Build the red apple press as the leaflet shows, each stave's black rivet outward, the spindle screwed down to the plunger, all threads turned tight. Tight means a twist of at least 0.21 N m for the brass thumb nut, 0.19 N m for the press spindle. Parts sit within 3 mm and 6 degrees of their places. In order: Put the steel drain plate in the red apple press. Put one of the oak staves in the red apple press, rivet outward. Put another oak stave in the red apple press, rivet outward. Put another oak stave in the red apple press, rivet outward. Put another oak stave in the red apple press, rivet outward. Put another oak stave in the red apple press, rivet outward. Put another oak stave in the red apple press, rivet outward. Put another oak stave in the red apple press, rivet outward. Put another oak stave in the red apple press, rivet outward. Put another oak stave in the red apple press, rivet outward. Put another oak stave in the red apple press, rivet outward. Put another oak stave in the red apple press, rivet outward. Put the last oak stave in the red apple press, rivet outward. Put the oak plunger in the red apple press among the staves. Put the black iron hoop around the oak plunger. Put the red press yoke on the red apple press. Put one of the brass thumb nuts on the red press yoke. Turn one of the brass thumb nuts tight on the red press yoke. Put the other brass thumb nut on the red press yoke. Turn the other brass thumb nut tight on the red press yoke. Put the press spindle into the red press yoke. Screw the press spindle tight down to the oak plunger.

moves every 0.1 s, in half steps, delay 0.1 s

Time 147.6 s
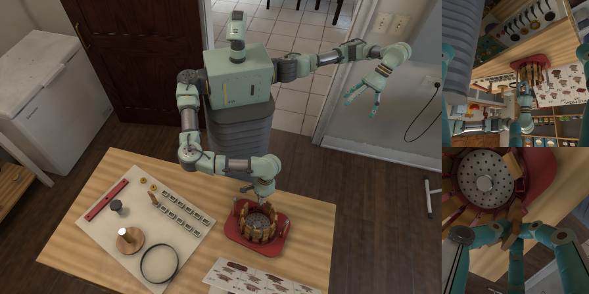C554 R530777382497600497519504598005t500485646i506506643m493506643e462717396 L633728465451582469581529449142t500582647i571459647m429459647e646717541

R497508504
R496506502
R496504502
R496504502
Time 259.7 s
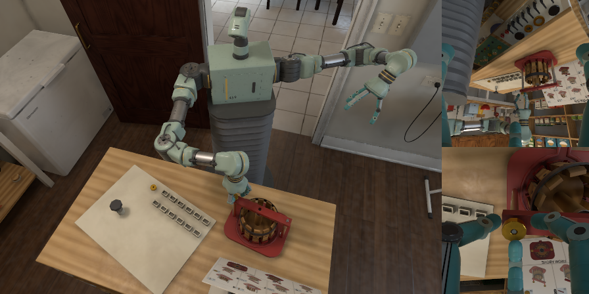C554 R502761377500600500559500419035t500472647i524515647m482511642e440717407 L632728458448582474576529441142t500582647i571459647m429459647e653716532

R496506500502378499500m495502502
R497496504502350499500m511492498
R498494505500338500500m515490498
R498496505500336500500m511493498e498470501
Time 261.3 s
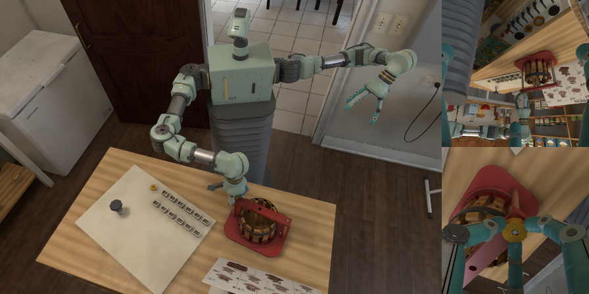C554 R502763376499600500527500596025t500479647i517511646m482510646e438704408 L632728457448582474576529441142t500582647i571459647m429459647e653716532

R499496503499558498500t500518491i480486487m522487487
R499496503499596498500t500519491i479486487m522486486
R496496502500618500500t500519490
R495496503500628500500t500522488i473489483m521481484
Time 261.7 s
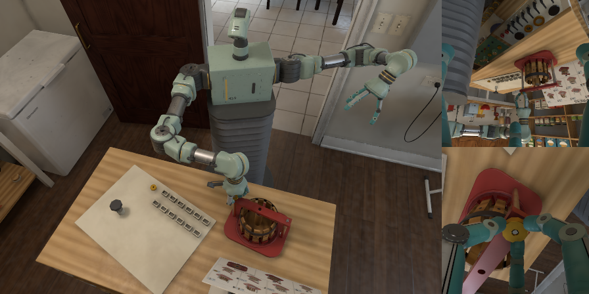C554 R502763376500600499548501588024t500479646i519508646m486513646e438705408 L632728457448582474576529441142t500582647i571459647m429459647e653716532

R496496504500632500500t500525486i467490480m521476482
R496496506500634500500t500527484i463492477m522474479
R497494504500634500500t500523487i467497482m519472481e510534497 Le502496495
R501494502500614500500t500524487i467501483m518468480
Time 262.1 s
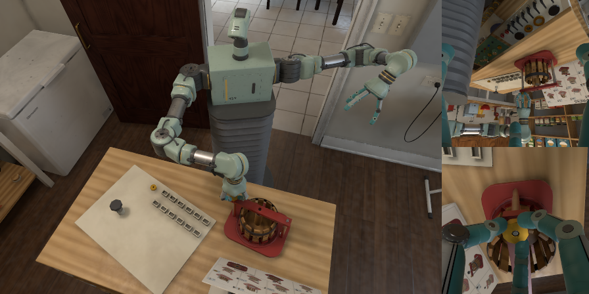C554 R501763376500600500593501538023t500481645i519499644m489518645e438709408 L632728457448582474576529441142t500582647i571459647m429459647e653716532

R502494504500576500500t501525486i466504482m517463478
Rt501524486i471508485m515460478
R501492493t501521488i475514489m512459479
Rt501520489i479518493m511460481
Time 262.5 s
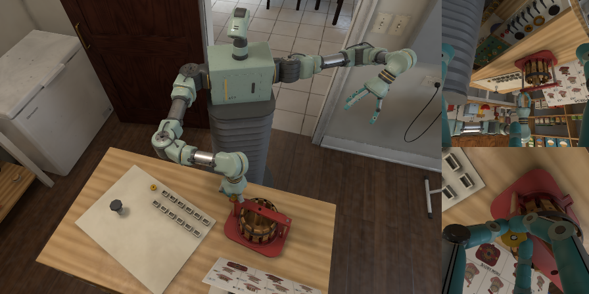C554 R501763378499600500600501490019t500483645i511493640m492521644e439713407 L632728458448582474576529441142t500582647i571459647m429459647e653716532

Rt501519490i479519494m510460482
Rt501520489i479519494m510461482
R500494491497520499500t501519490i479519494m509461483
R500494491497554499500t501519489i480519494m509462483
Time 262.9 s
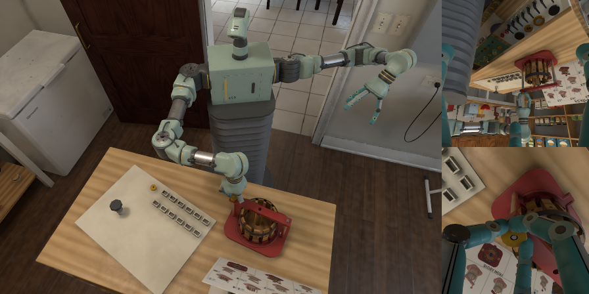C554 R501763378499600501599501488019t500483645i512494640m492521644e439713407 L632728457448582474576529441142t500582647i571459647m429459647e653716532

R500494491497566499500t501519490m509462484
R500494491497554499500t501519490
Rt500516491i484505493m512474487
Ri485505494m510474488
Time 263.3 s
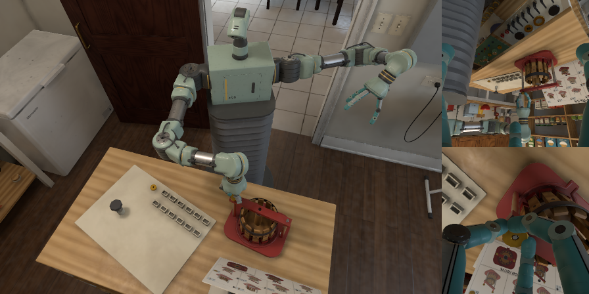C554 R501763378499600501593501463019t500483645i511492639m496522643e439715407 L632728457448582474576529441142t500582647i571459647m429459647e653716532

Rt500516492i487506496m509475489
hold
hold
R497494490497530499500t500515492i488508497m507476490
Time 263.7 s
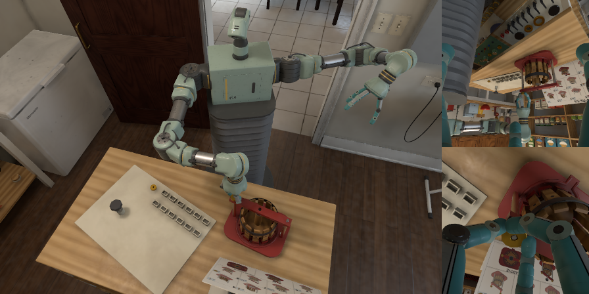C554 R502763378499600501591501458019t500482645i510491638m497521643e440715407 L632728457448582474576529441142t500582647i571459647m429459647e653716532

R498494492497560499500t500515493i490507497m507479491
R498494492497584499500t500509495i495509500m502481494
R496492491496590500500t500499500i506516506m490488501
R496492493496568500500t500491502i515522510m477495507
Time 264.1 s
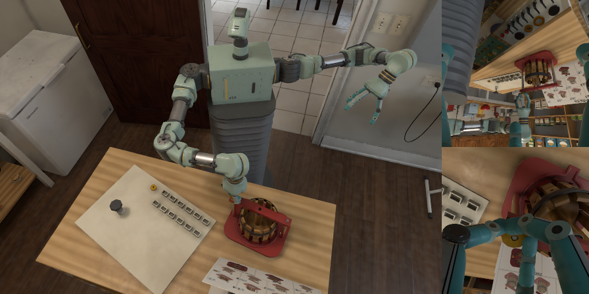C554 R502763378499600502579502439018t500482645i509489637m502520640e440717407 L632728457448582474576529441142t500582647i571459647m429459647e653716532

R494494492497542499500t500489502i517524510m471499509
Rt500491502i516522508m470499508
Ri506510502m476499504
Rt500499500i501503500m490498501
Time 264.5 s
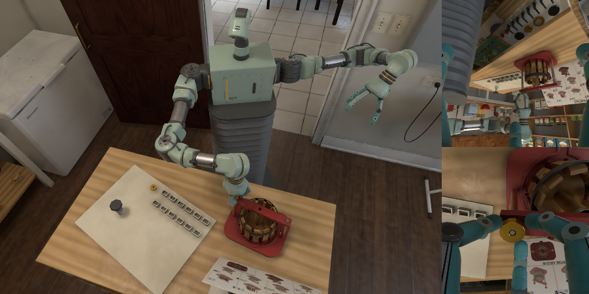C554 R502763376500600500557501418037t500473647i524511647m480516646e440718407 L632728457448582474576529441142t500582647i571459647m429459647e653716532

R498496505t500501500i497499500m501498500
Rm506498499
Rt500501500i499499500
R501498502
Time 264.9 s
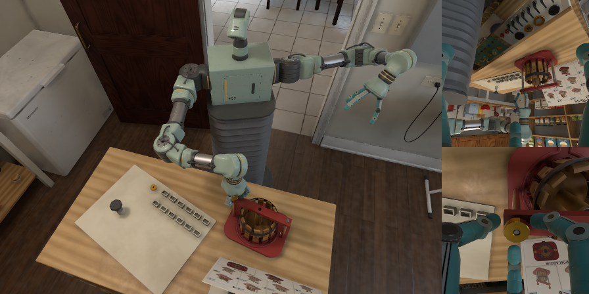C554 R501763376500600501557500418042t500472647i524514647m473514647e440718407 L632728457448582474576529441142t500582647i571459647m429459647e653716532

R501498502
Rm501500500
hold
hold
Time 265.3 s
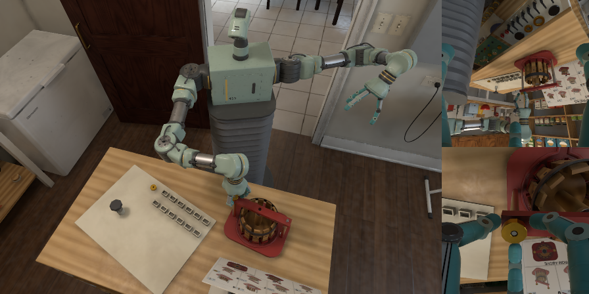C554 R502763376500600501557500418040t500472647i524514647m476514646e440718407 L632728457448582474576529441142t500582647i571459647m429459647e653716532

hold
R499496503500454500500
R497496504500408500500
R497496504500368500500
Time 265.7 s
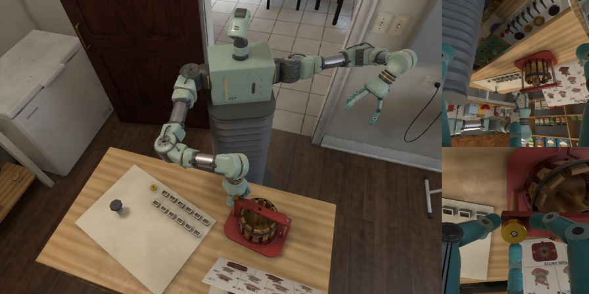C554 R502763376500600500560500420039t500472647i524514647m476514646e440718407 L632728457448582474576529441142t500582647i571459647m429459647e653716532

R496498502499352498500
R497498504499346498500
R496498502499344498500
R497498504500342500500
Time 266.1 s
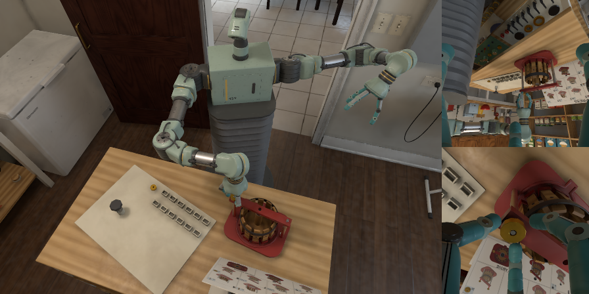C554 R502763376500600500598500480039t500472647i524514647m476514646e439713407 L632728457448582474576529441142t500582647i571459647m429459647e653716532

R496496502500342500500
R496496502500342500500
R496496502500344500500t500505500i496498500m503498501e504476500
R496498502500344500500t500506500i495497500m508495501
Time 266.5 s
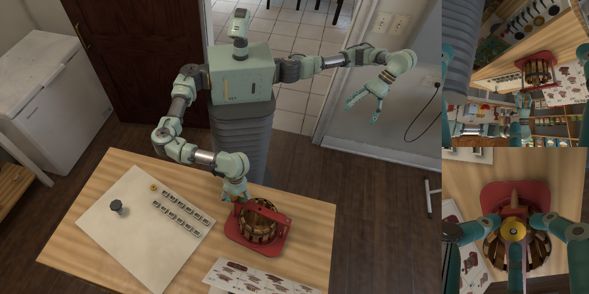C554 R502763377500600500580500560039t500472647i524514647m476514646e439707408 L632728457448582474576529441142t500582647i571459647m429459647e653716532

R497498504500350500500t500506500m504498500
R497498504500390500500t500506500i495497500m506497500
R499496503499434498500t500503499i497499499m503498499
Rt500509496i489493495m511493495
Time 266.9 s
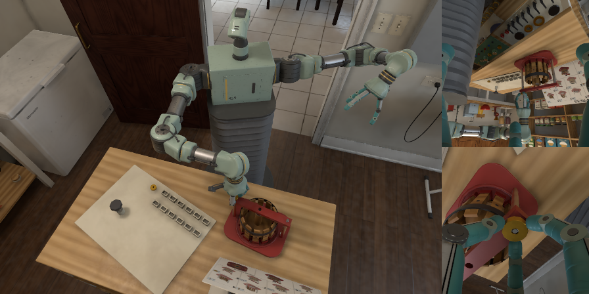C554 R502763376499600500515500599029t500477648i520512647m482511647e439703408 L632728457448582474576529441142t500582647i571459647m429459647e653716532

Rt500516492i482488489m519489489
Rt500520490i478485486m523488486
hold
R500496504500508500500t500522489i476483484m525487484
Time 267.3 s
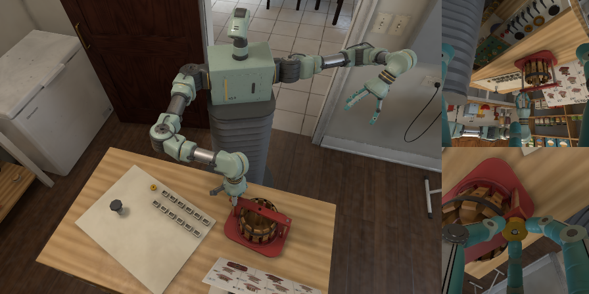C554 R502763376500600500502500600025t500479647i517512646m483509646e438703408 L632728457448582474576529441142t500582647i571459647m429459647e653716532

R500496504500546500500t500526485i472479478m530484478
R502496504500592500500t500527485i471479477m531483477
R499496503500630500500
R497494504500648500500t500525486i472482480m525483481
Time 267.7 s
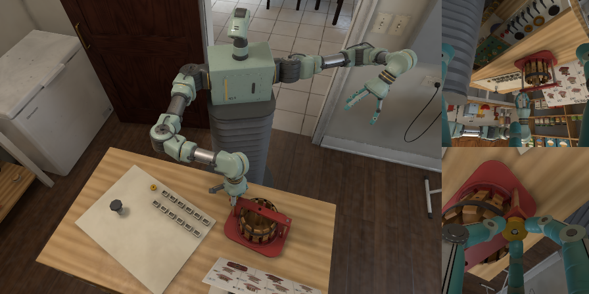C554 R502763376500600500520500598023t500479646i518510646m486511645e438704408 L632728457448582474576529441142t500582647i571459647m429459647e653716532

R497494504500654500500t500521490i474488485m516482487
R496494504500656500500t500523488i469491482m515477485
R497494508502658499500t500525486i464494480m513472484
R499492503499650498500t500526485i468499482m513468482
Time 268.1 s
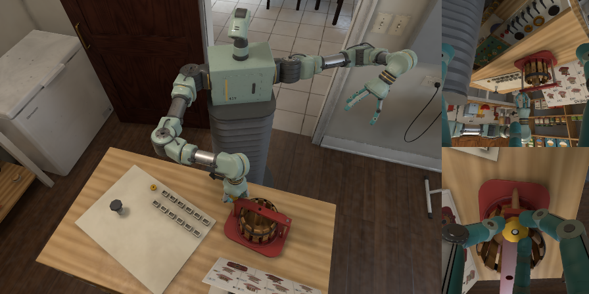C554 R502763376499600500584501555023t500479646i519499644m494518644e439708407 L632728457448582474576529441142t500582647i571459647m429459647e653716532

R502492499499612498500t501524487i473505487m509465483
R502492490497568499500t500520490i482501490m512477487
Rt500515492i488504495m502484495
Rt500513493i491506497m498486497
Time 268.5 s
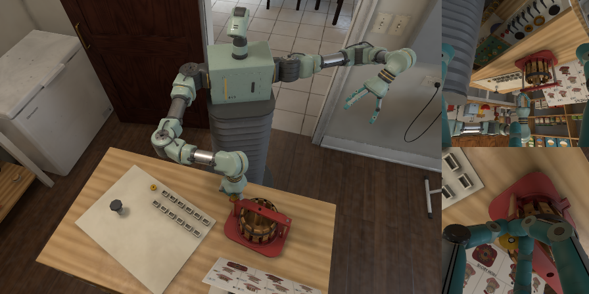C554 R501763379500600501600500492010t500483644i508494638m505512638e439712408 L632728458448582474576529441142t500582647i571459647m429459647e653716532

R502492486t500511495i493507499m495488500
Rt500510496i495508500m493489501
R502492486496506500500t500509496i496509501m491490502
R502492486496542500500t500508497i497510502m489491503
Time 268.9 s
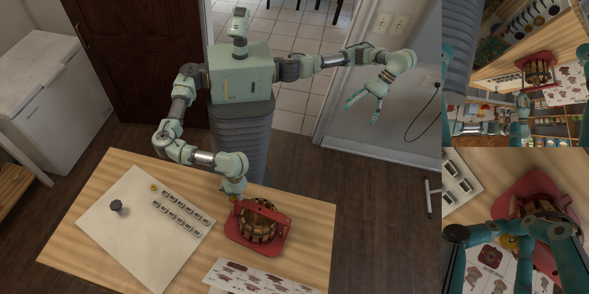C554 R502763379499600502599501487012t500482645i509493638m507512637e439712407 L632728457448582474576529441142t500582647i571459647m429459647e653716532

R502494486496584500500t500507497i499509502m489493503
R500494487496620500500t500503498i503511504m486495505e511534499
R500494487496632500500t500496500i510515507m478500508e509536500 Le500504500
R496496488497602499500t500491501i514516507m473506510
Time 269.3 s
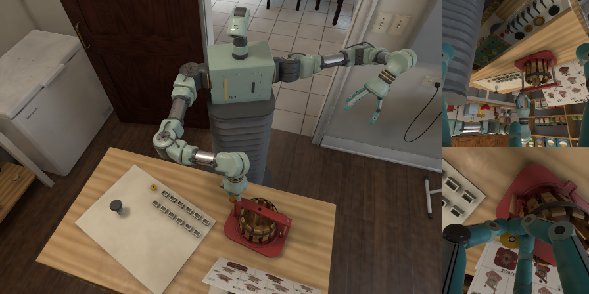C554 R502763378499600501590501456011t500482645i510495639m506509636e440714407 L632728458448582474576529441142t500582647i571459647m429459647e653716532

R496502496497562499500t500492501i512514505m475508508
Rt500493501i507510503m475510508
Rt500497501i503505501m473510509
Rt500499500i500502500m473511508
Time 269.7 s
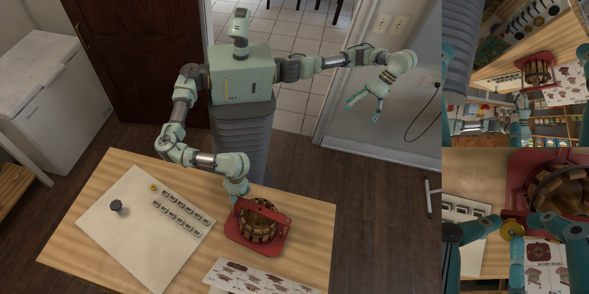C554 R503761376500600500562500422029t500473646i524512646m490508640e440717407 L632728457448582474576529441142t500582647i571459647m429459647e653716532

R493508499t500501500m473511508
R492510497501492502500m474511508
R491510496503450501500m475510507
R492512497503402501500m474511507
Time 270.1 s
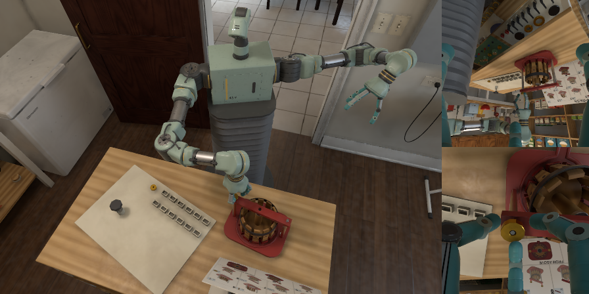C554 R503761377500600499561499421036t500472647i524514647m481511643e440717407 L632728458448582474576529441142t500582647i571459647m429459647e653716532

R491512496503362501500m474512507
R496502500502342499500m504499500
R498496505499336498500m516494497
R499494507499334498500m518493497
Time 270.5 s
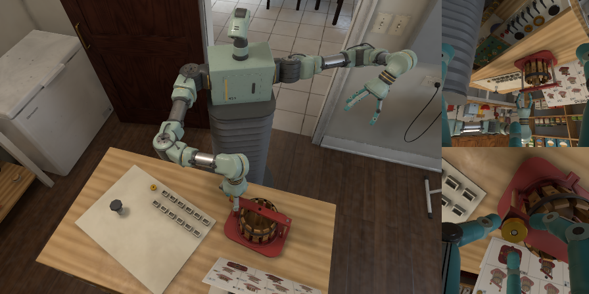C554 R502763376500600501595501469052t500472647i524514647m457521650e439714407 L632728456448582474576529441142t500582647i571459647m429459647e653716532

R499496507499334498500m511495497
R497496504500334500500t500504500i496498500m506497499
R496498500500334500500t500505500m511494499
R497498499500342500500t500505500i496498500m505497500
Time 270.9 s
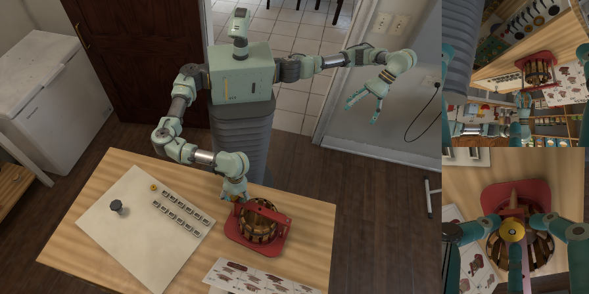C554 R502762377500600500584500554039t500473647i523513647m475514647e438708408 L632728457448582474576529441142t500582647i571459647m429459647e653716532

R498498501500382500500t500500499i496497500m505497500
R499498503500430500500t500499500i496497500m504498500
Rt500498500i498499500
Rt500508498i492495496m508495496
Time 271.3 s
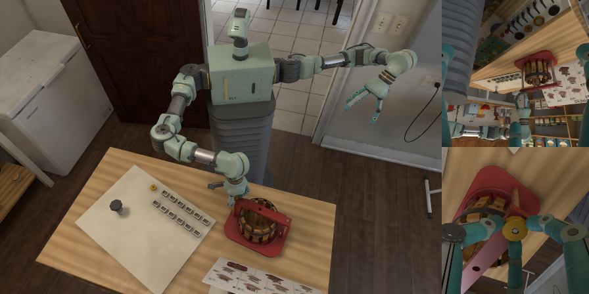C554 R502763376500600500530500595029t500475646i519511647m482510647e439703408 L632728457448582474576529441142t500582647i571459647m429459647e653716532

Rt500516494i484490491m516491491
hold
R496496502500506500500t500515494i482489490m517490490
R497496504500540500500t500518491i478486486m520487486
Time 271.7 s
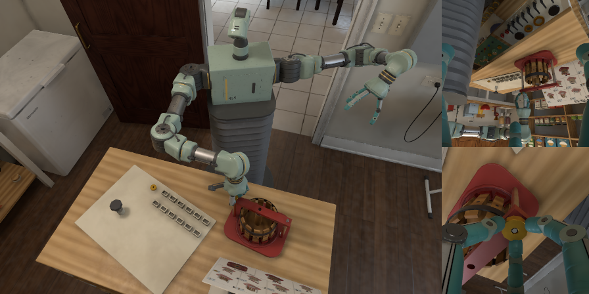C554 R502763376500600500526500597024t500478646i517511646m485509646e439703408 L632728457448582474576529441142t500582647i571459647m429459647e653716532

R497496504500578500500i478485486m521487486e505520497
R497496504500610500500t500518491
R497496504500626500500t500521490i473486483m521483484
R496494504500632500500t500524487i468488479m521479481
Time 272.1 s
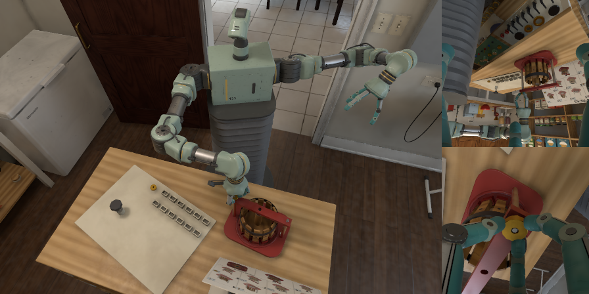C554 R502763376500600500553500585024t500478646i520507646m488512645e439705408 L632728457448582474576529441142t500582647i571459647m429459647e653717532

R496496504500634500500t500527485i464490476m521474479
R497494504497634499500i464494478m518471480
R500492500497628499500i467498481m516467480
R504492498499596498500i469502483m512463480
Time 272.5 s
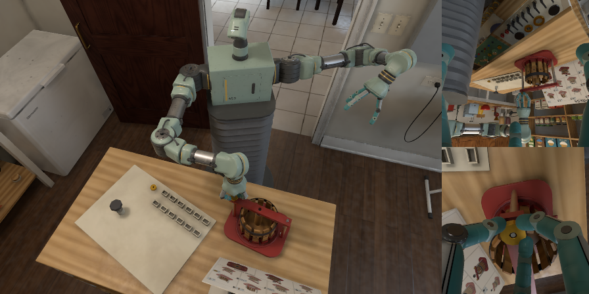C554 R501763377499600500595501531021t500479645i516499643m496519642e438709407 L631728457449582474576529441142t500582647i571459647m429459647e653717532

Rt500523488i477496485m512476486
R506494486499524498500t500518491i483501492m505490496
Rt500515493i486504495m503493498
Rt500513494i489506498m499494501
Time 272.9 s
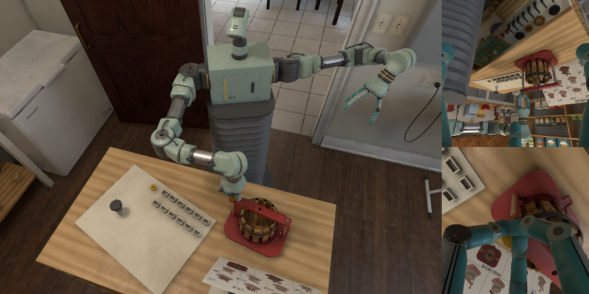C554 R501763378500600501599500490005t500485644i508492638m505503635e439712408 L631727458448582474576529441142t500582647i571459647m429459647e653716531

Rt500509496i493509501m494497504
R506496490496504500500t500505498i498512504m489500506
R506498490496542500500t500503498i501514504m487502507
R507498492497584499500t500503498i502512504m488504507e511526499 Le500502500
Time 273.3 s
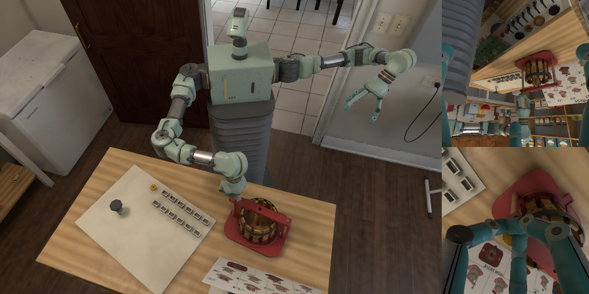C554 R501762378500600501599501487006t500484646i509491640m504503637e439712407 L631728457448582474576529441142t500582647i571459647m429459647e653716531

R508500494497620499500t500500499i504513504m486505507e513536498
R507502496497632499500t500494500i509516506m481509508e511538499
R508502498498602501500t500491501i512519506m477511508e509528500
Rt500491501i512521506m477513508e509522500 Le500496500
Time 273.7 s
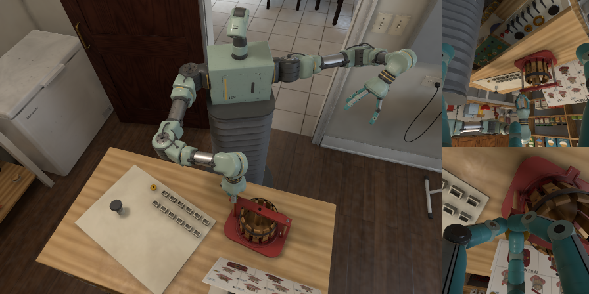C554 R501762377500600501580501440010t500481646i514492641m497502639e440715407 L631728457449582474576529441142t500582647i571459647m429459647e653717531

R499506498500526500500i510513502m478514507
Ri503507501m477517508
Ri500503500m475519508
Ri498500500m475519508
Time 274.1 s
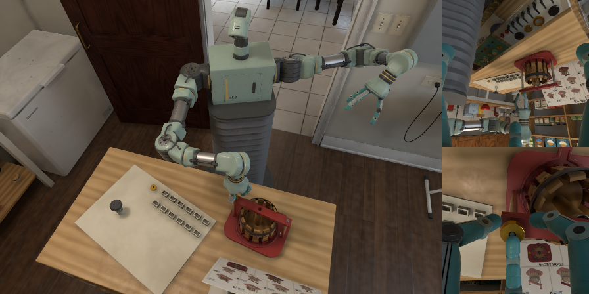C554 R503761377500600500562500422032t500472647i526513647m486506641e440717407 L632728457448582474576529441142t500582647i571459647m429459647e653716532

R495508498500492500500m476517507
R496510497500452500500m475517507
R496510497501404502500m475516507
R498500501500364500500m504497500
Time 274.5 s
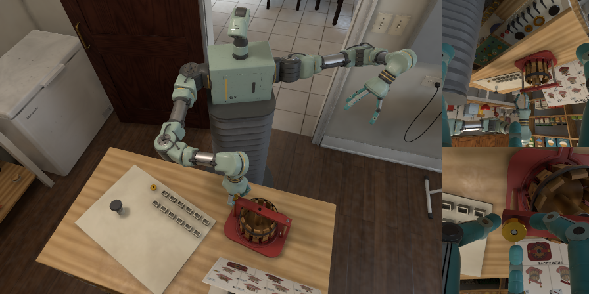C554 R502762377500600500566500424047t500472647i524514646m467521648e440718407 L632728457448582474576529441142t500582647i571459647m429459647e653716532

R498496505500344500500m514490498
R497494508500338500500m516489497
R496496506500336500500
R497496504500336500500
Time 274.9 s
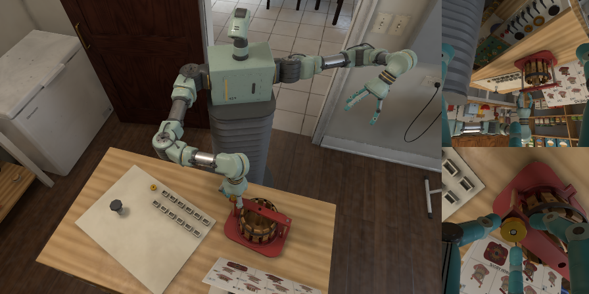C554 R502763376500600500600500490043t500472647i524514646m472517648e439712407 L632728457448582474576529441142t500582647i571459647m429459647e653716532

R498498501502336499500t500505500i497498500m504497500
R497498499502336499500t500506500i496498500m509494500
R496498502502344499500t500506500i496498500
R497496504499384498500t500501499i496498500m505497500
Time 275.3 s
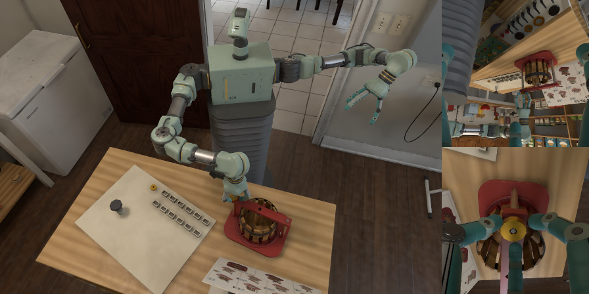C554 R502763376500600500571500570035t500475647i522512647m478513647e439706408 L632728457448582474576529441142t500582647i571459647m429459647e653716532

Ri496498500m503498500
Ri496498500m501500499
R496498502500490500500t500509497i493496497m509495496
Rt500516494i486491492m516491491
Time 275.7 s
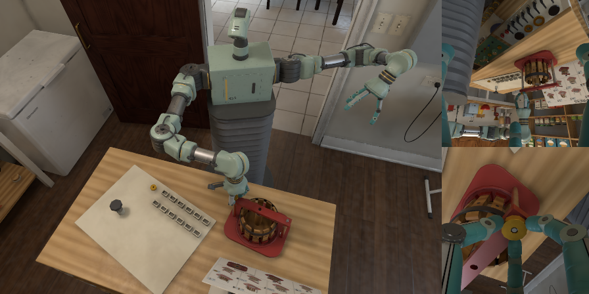C554 R502762377500600500529500596028t500475647i519511647m482509647e438703408 L632728457448582474576529441142t500582647i571459647m429459647e653716532

Rt500516494
Ri487490492m515490491
R499496503500506500500t500516493i485488490m517488490
R499496503500540500500t500519491i480485487m521485486
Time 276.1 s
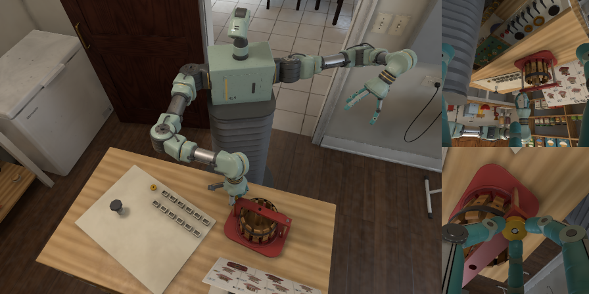C554 R502763376500600500528500596024t500478646i517511646m484510646e438703408 L632728457448582474576529441142t500582647i571459647m429459647e653716532

R499496503500578500500t500520491
R497496504500608500500i479486486
R496496502500624500500t500523488i474486483m521481483e507530496
R496496504500630500500t500526486i469487480m521477481
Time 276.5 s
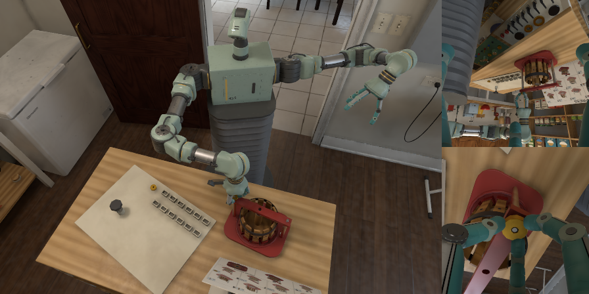C554 R502763376500600500555500584024t500478646i520507646m488512645e439705408 L632728457448582474576529441142t500582647i571459647m429459647e653716532

R494496505500634500500t500528484i464489476m521473479
R496496509500634500500t500529484i462493477m519472480
R498496505500628500500i464497479m520470479
R500494504500596500500t500527485i465501481m518466478
